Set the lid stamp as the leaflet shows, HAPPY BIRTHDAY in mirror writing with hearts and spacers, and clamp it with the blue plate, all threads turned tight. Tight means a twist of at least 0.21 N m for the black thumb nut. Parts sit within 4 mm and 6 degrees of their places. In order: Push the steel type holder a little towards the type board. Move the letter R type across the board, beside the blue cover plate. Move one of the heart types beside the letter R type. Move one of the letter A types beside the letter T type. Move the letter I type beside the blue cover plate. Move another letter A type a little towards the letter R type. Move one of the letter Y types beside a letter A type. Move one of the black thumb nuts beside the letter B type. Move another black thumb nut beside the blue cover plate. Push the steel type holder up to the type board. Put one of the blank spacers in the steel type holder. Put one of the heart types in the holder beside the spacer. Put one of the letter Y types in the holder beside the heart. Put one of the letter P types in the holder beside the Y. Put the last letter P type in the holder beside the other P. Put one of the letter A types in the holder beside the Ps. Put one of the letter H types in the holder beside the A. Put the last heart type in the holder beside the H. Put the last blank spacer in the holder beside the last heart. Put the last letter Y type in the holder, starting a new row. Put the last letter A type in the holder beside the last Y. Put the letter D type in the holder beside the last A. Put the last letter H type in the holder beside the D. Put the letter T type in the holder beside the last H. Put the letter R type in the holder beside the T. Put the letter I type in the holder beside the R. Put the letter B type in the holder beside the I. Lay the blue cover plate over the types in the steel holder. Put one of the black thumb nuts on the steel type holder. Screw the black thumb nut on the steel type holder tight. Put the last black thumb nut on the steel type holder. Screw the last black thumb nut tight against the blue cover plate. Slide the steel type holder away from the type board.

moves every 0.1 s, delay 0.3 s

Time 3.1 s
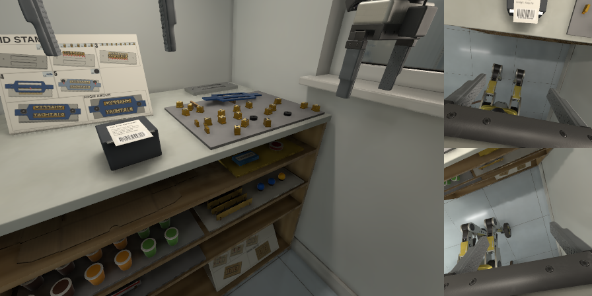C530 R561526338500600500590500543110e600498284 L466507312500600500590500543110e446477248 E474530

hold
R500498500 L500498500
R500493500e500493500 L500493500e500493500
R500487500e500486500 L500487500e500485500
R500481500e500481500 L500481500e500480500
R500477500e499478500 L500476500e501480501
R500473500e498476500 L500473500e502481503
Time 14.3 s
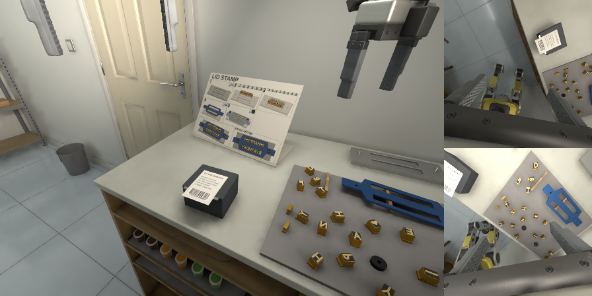C530 R561526338500600500590500543110e598498286 L467507312500600500590500543110e446477245 E474530

B516499437
B515499444
B513499452
L499500500 B510499461
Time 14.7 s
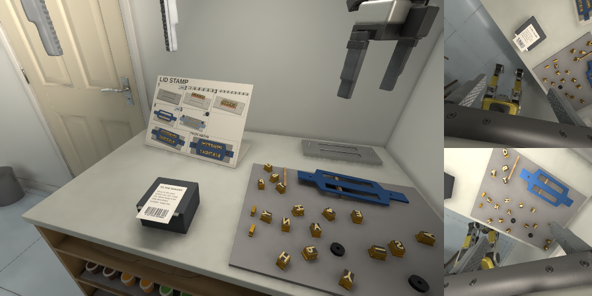C530 R561526338500600500590500543110e600498284 L466507312500600500590500543110e446477248 E474530

R499500500 B507500471
B505500481
L499500499 B503500491
R499500501 L499500500
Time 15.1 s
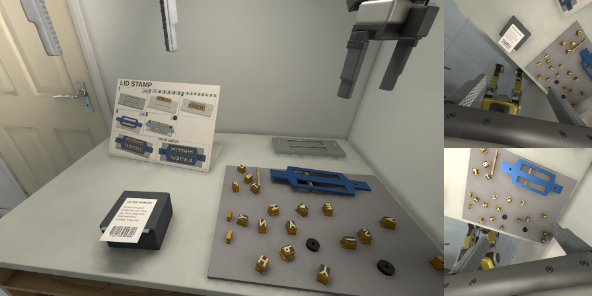C530 R561526338500600500590500543110e599498284 L466507312500600500590500543110e446477247 E474530

hold
hold
hold
R500500500
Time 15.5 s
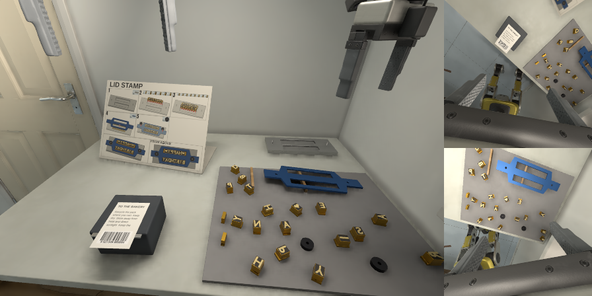C530 R561526338500600500590500543110e600498284 L466507312500600500590500543110e446477248 E474530

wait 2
E496501
E476504
E445509
E416514
E403517
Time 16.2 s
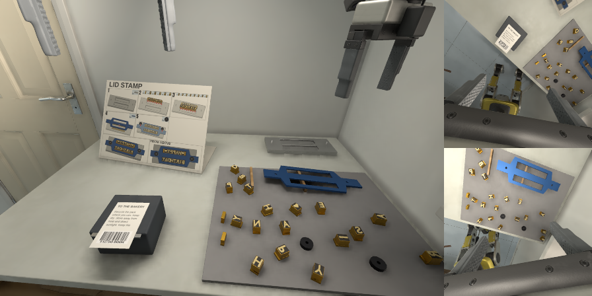C530 R560526338500600500590500544110e599498284 L466507312500600500590500544110e446477248 E474530

E412515
E440510
hold
hold
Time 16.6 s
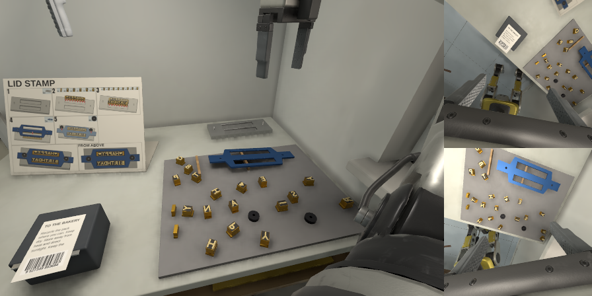C534 R519524354500600500570500571110e574497316 L439505297500600500570500571110e442476230 E454534

hold
hold
hold
hold
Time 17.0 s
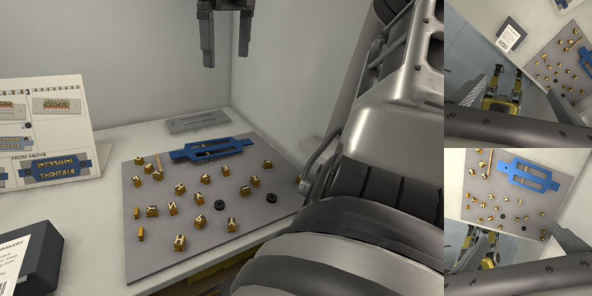C535 R499524356500600500559500581110e559496327 L429505288500600500558500581110e442475222 E446535

hold
B500500505
B500500513
B500500524
R499500500 B500500534
L499500499 B500500543
R499500500 B500500551
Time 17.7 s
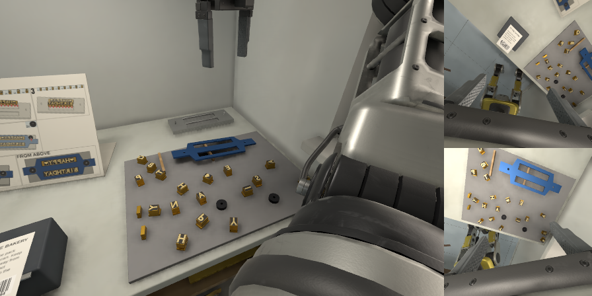C535 R499524356500600500558500581110e560496327 L428505288500600500558500581110e442475222 E445535

B499500559
R499500500 B499500566
B500500571
B500500575
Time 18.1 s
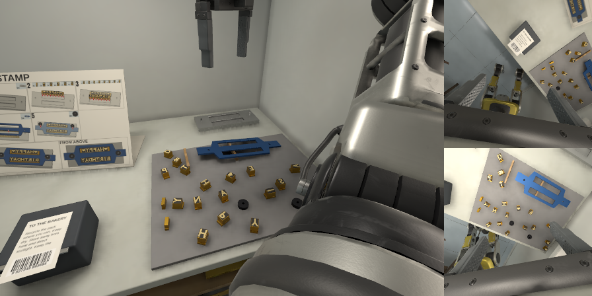C535 R499524356500600500558500581110e561496326 L428505288500600500558500581110e442475223 E445535

R499500500 L499500500 B500500578
B500500580
B500500581
B499500580
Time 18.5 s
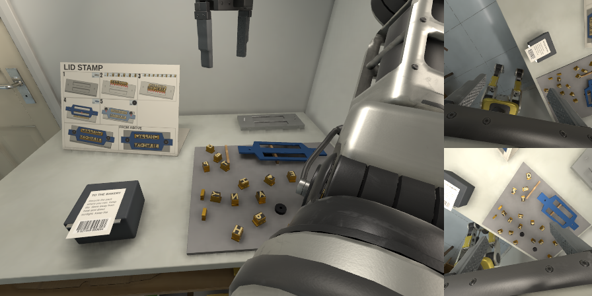C535 R498524356500600500558500581110e562496325 L428505288500600500558500581110e442475223 E445535

B499500577
B500500573
B500500569
B500500563
